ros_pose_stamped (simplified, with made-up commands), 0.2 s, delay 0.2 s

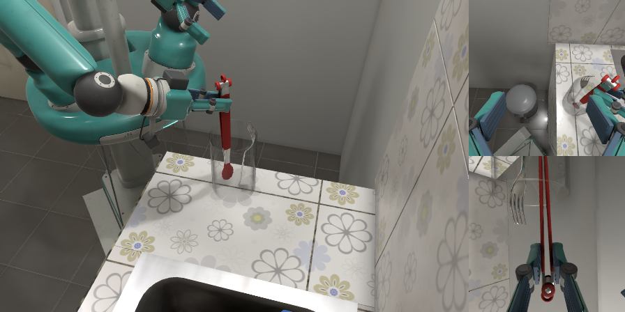R 529 72 243, 0 91 -42, -100 0 -1, 14. L 413 128 330, 54 53 -65, 70 -71 0, 96. Camera 1067 -202 694, -62 35 -70, 50 87 -1
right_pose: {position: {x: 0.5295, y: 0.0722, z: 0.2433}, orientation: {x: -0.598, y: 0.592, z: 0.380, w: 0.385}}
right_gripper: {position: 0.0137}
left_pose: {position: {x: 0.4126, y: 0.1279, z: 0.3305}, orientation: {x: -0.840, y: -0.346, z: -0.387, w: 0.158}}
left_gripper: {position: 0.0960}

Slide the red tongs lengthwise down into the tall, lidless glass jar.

right_pose: {position: {x: 0.5290, y: 0.0719, z: 0.2411}, orientation: {x: -0.598, y: 0.592, z: 0.380, w: 0.384}}
right_gripper: {position: 0.0000}
left_pose: {position: {x: 0.4125, y: 0.1279, z: 0.3305}, orientation: {x: -0.840, y: -0.346, z: -0.386, w: 0.159}}
